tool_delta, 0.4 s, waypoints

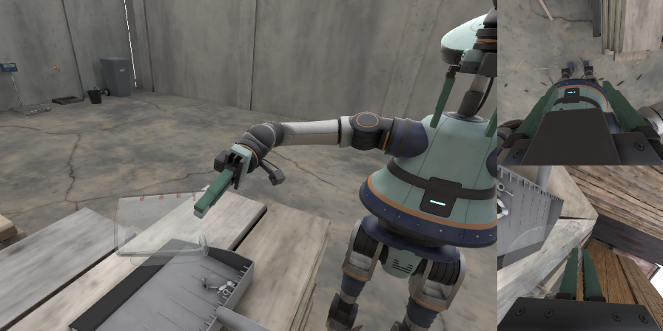R -65 264 362, -45 24 -86, 13 -94 -33, 7. L 434 138 501, 0 100 0, -88 0 47, 80. Camera 1526, 2 45 89, 100 -5 0

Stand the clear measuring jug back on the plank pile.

R465493450527490539493 L500500500
